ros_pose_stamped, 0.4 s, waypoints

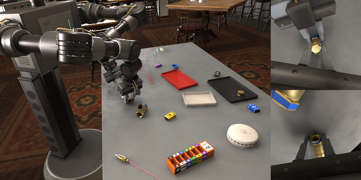R 483 -27 17, -22 16 -96, -56 -83 -1, 28. L 441 0 52, 59 -37 -72, -76 -54 -35, 21. Base. Camera 860 -738 547, -37 78 -51, 92 38 -9
right_pose: {position: {x: 0.4830, y: -0.0275, z: 0.0173}, orientation: {x: -0.948, y: 0.287, z: 0.129, w: 0.043}}
right_gripper: {position: 0.0281}
left_pose: {position: {x: 0.4410, y: -0.0002, z: 0.0517}, orientation: {x: 0.793, y: -0.478, z: 0.377, w: 0.009}}
left_gripper: {position: 0.0208}
base: {forward: 0.0000, left: 0.0000, turn_left: 0.000}

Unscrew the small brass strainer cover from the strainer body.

right_pose: {position: {x: 0.4828, y: -0.0274, z: 0.0168}, orientation: {x: -0.948, y: 0.288, z: 0.128, w: 0.042}}
right_gripper: {position: 0.0000}
left_pose: {position: {x: 0.4411, y: -0.0002, z: 0.0531}, orientation: {x: 0.793, y: -0.478, z: 0.379, w: 0.008}}
left_gripper: {position: 0.0358}
base: {forward: 0.0001, left: 0.0000, turn_left: 0.000}
